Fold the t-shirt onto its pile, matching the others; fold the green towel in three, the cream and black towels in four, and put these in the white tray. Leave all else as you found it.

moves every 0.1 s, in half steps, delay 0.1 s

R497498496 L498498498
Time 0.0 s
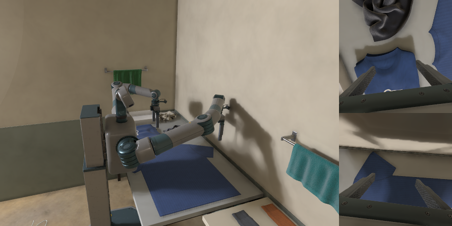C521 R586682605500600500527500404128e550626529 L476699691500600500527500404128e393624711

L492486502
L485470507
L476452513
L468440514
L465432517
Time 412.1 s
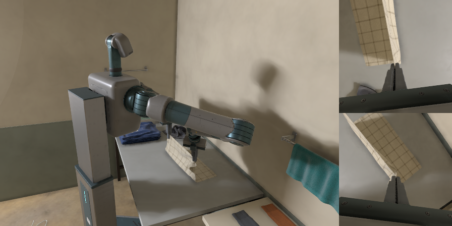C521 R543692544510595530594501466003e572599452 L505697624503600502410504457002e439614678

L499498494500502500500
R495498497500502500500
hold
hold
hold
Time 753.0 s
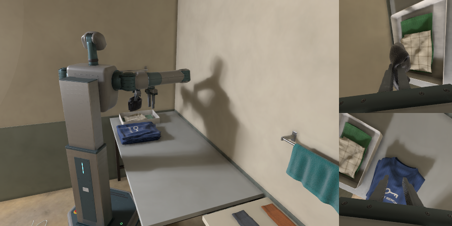C521 R465668715500600500563501423044e529585660 L421670774479580556528560425012e353594744

L477522541506500501500
L478524543509500502500
L476528547509498502500
L478532547511498502500
L480536543509500502500
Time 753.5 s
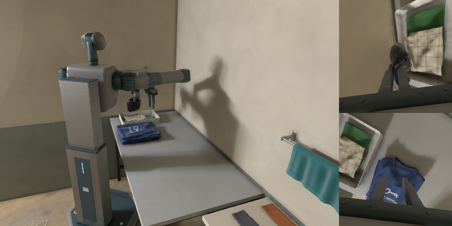C521 R465668715500600500563501423044e529585660 L417675783477577559528564428012e351598745

L484542534509500502500e507522495
L486546523e511526494
L494546509e513528491
L498540498504500499500e513530491
L506530478e517524491
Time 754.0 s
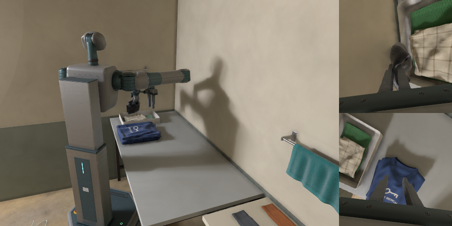C521 R465669715500600500563501423044e529585660 L415684789476575562527567430012e351602744

L511520461e520520490
L515514452e520522488
L517512452500500500500e522520488
L514514457
L513516461
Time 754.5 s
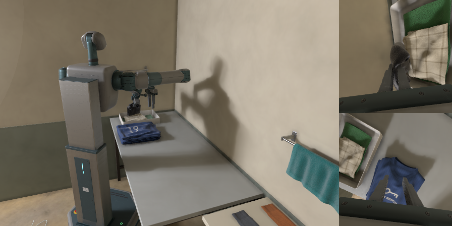C521 R465668715500600501563501423044e529584660 L417689782476574563527567431012e354606742

L510518466
L508518470500500500500
L507518472
L507518474
L506518477500500498500
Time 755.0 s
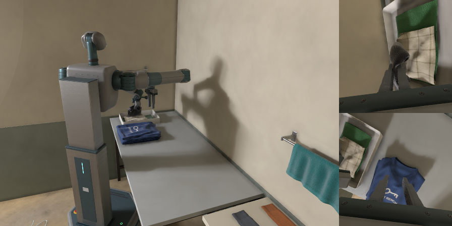C521 R465668715500600500563501423044e529585660 L420693775476575562526566430012e358610740

L506516478
L503510485
hold
hold
L498498498500498500500
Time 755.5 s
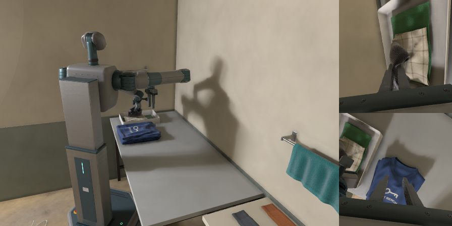C521 R465668715500600500563501423044e529585660 L421696772477575562527566430012e359612739

hold
hold
hold
L499502494
L502508489
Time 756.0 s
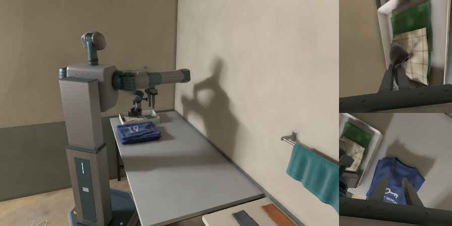C521 R465668715500600500563501423044e529585660 L421696772476575561527566430012e359612739

L503514483500500500500
L504518481
L506524477
L507528474498500498500
L509532472
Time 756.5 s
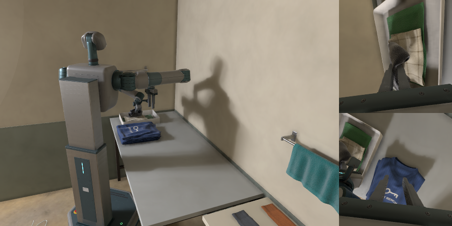C521 R465668715500600500563501423044e529585660 L423700769476576561527565429012e360614738

L509534472498500498500e517524484
L507536474e517522484
L506538477498500498500
L504534481
L503530483
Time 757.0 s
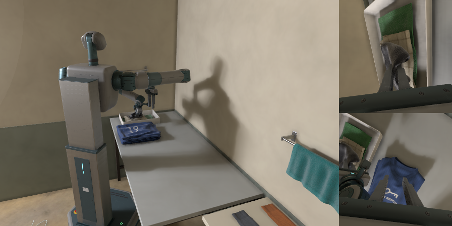C521 R465669715500600500563501423044e529585660 L425707764477577560527564428012e363619735

L503526485498500498500
L502524487
hold
hold
hold
